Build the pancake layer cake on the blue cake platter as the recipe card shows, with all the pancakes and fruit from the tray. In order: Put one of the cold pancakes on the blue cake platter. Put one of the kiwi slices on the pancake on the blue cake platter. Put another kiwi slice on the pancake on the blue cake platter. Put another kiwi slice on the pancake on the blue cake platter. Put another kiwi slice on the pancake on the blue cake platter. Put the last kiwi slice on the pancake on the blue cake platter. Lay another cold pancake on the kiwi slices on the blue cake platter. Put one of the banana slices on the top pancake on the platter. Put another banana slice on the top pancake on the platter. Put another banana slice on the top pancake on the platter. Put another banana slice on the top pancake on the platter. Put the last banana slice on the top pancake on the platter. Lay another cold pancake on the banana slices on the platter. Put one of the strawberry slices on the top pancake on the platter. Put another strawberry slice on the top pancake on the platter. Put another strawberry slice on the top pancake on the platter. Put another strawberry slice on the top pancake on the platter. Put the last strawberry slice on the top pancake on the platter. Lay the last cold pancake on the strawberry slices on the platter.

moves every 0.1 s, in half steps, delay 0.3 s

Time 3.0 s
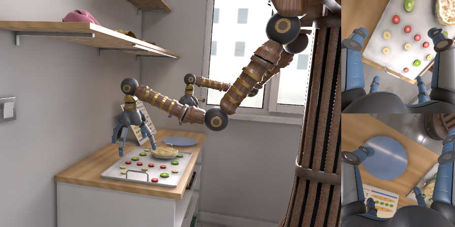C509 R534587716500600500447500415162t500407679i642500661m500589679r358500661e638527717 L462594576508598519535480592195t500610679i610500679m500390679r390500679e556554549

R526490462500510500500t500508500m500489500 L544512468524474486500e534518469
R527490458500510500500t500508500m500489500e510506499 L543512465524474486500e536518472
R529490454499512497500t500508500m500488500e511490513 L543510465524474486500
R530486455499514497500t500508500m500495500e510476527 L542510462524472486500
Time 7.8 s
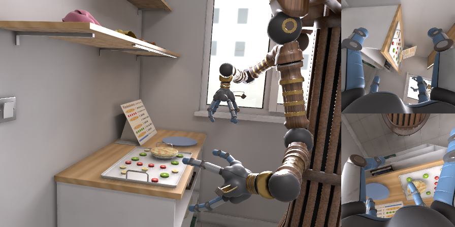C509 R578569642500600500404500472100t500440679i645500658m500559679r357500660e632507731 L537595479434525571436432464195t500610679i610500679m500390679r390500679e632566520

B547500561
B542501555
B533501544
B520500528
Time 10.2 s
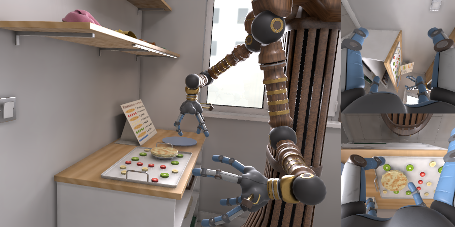C509 R532589629500600500416500445100t500440679i646500658m500559679r357500660e563514728 L539595461416525549449432447195t500610679i610500679m500390679r390500679e620566528

R502514501
hold
hold
hold
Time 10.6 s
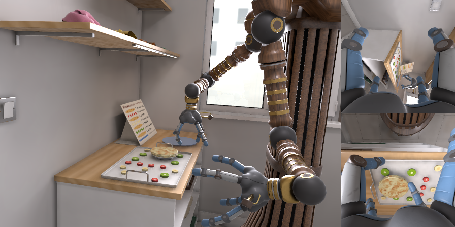C509 R532600629500600500416500445100t500440679i646500658m500559679r357500660e565517727 L539595461416525549449433447195t500610679i610500679m500390679r390500679e620566528

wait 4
R498500499500510500500t500506500m500495500r497500497
R496500500499520502500t500512500m500489500
R493500500499528502500t500513500m500488500
R488502500498532503500t500502500m500498500
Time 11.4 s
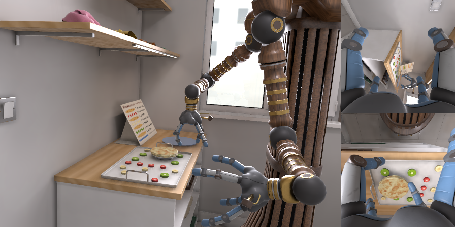C509 R532601629500600500416500446100t500440679i646500658m500559679r357500660e565517727 L539595461416525549449432447195t500610679i610500679m500390679r390500679e620566528

R485504498498536503500t500505499i497500502m500493499r498500498
R482504499501536503500t500502500i501500500m500496500r496500497
R479504500501536503500t500504499i501500500m500496499r497500497
R480504498500536504500t500501500m500500501r496500496
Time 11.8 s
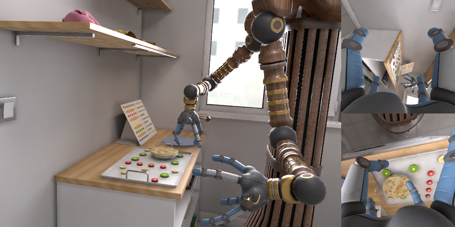C509 R529601629498600499406498466080t500451679i646500658m500550679r358500661e569522726 L539595461416525549449432447195t500610679i610500679m500390679r390500679e620566528

R480504498500536504500m500500501e512524484
R479504500500536504500
R480504498500534504500i502500498m500499500
R480504498501534503500
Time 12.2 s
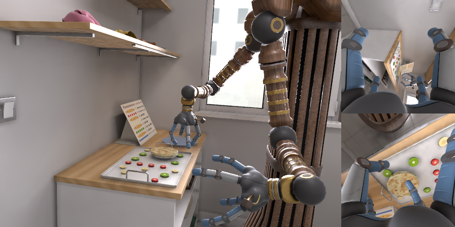C509 R525602629497600500401497490072t500454678i646500657m500546678r356500659e573529722 L539595461416525549449433447195t500610679i610500679m500390679r390500679e620566528

R480504498501536503500
R480504498500536504500
R480504498501536505500
R479504500502536504500
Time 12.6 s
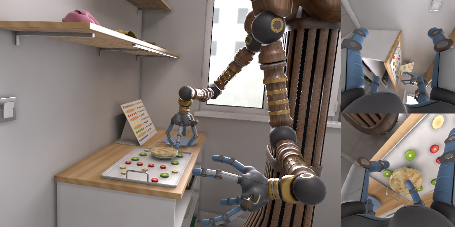C509 R519603628495600501402495521072t500454679i644500659m500546679r354500657e576534718 L539595461416525549449432447195t500610679i610500679m500390679r390500679e620566528

R480504498502536504500e500522472
R479502497502536504500
R480504498502534504500
R480504498501534503500
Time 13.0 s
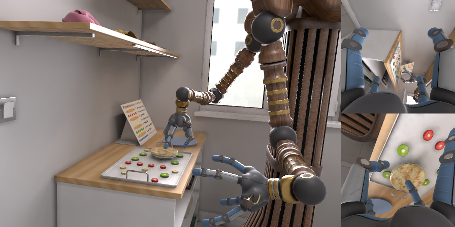C509 R514605628493600504412492547072t500454679i644500659m500546679r354500657e578541711 L539595461416525549449432447195t500610679i610500679m500390679r390500679e620566528

R479504500502536504500
R480504498502536504500
R480504498502536504500
R479504500502534504500e495514469
